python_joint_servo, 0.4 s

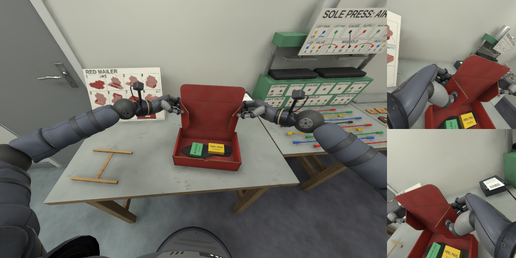R joints 50 60 -50 108 92 -30 53, 570 -137 205, 1 91 -42, 100 0 3, 23, tips 15 33 122, 21 70 125, 4 72 124, -13 73 121, -27 75 110. L joints 64 58 -68 109 83 -23 67, 573 98 203, 1 -90 -43, -100 0 -2, 24, tips 14 -31 122, 20 -69 124, 4 -72 124, -12 -74 122, -27 -77 109. Torso joints 632. Base. Head 6 46. Camera 131 7 544, 69 7 -72, 10 -99 0
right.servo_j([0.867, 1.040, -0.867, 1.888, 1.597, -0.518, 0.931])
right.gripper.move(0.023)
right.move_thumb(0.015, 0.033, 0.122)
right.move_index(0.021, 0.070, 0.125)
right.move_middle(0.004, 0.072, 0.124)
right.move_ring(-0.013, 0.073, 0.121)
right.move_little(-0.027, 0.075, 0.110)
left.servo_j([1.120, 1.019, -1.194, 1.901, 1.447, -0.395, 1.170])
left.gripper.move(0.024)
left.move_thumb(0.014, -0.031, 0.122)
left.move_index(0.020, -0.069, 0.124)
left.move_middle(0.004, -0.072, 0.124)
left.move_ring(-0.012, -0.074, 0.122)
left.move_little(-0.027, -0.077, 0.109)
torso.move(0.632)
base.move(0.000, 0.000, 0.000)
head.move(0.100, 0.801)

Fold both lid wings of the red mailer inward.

right.servo_j([0.883, 1.015, -0.884, 1.895, 1.532, -0.517, 0.994])
right.gripper.move(0.000)
right.move_thumb(0.016, 0.048, 0.117)
right.move_index(0.020, 0.056, 0.121)
right.move_middle(0.004, 0.064, 0.123)
right.move_ring(-0.013, 0.064, 0.121)
right.move_little(-0.027, 0.067, 0.110)
left.servo_j([1.152, 0.988, -1.229, 1.897, 1.365, -0.390, 1.260])
left.gripper.move(0.007)
left.move_thumb(0.016, -0.042, 0.120)
left.move_index(0.021, -0.060, 0.123)
left.move_middle(0.004, -0.065, 0.124)
left.move_ring(-0.012, -0.066, 0.122)
left.move_little(-0.027, -0.068, 0.109)
